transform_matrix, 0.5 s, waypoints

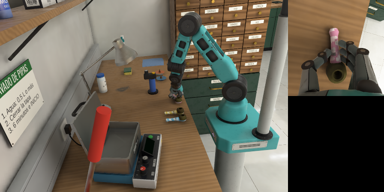R 281 -264 25, -3 -47 -88, -94 -27 18, 17, tips 0 -18 122, 19 12 123, 0 14 124, -19 13 123. Camera 468 985 740, 1 -88 -48, -100 4 -9
matrix: 0.326 -0.945 -0.033 0.281 -0.841 -0.273 -0.467 -0.264 0.432 0.180 -0.884 0.025; gripper: 0.017; thumb: 0.000 -0.018 0.122; index: 0.019 0.012 0.123; middle: 0.000 0.014 0.124; ring: -0.019 0.013 0.123

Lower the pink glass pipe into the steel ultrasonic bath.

matrix: 0.326 -0.945 -0.033 0.281 -0.841 -0.273 -0.467 -0.264 0.432 0.180 -0.884 0.026; gripper: 0.016; thumb: 0.000 -0.016 0.121; index: 0.019 0.006 0.123; middle: 0.000 0.012 0.123; ring: -0.019 0.010 0.122
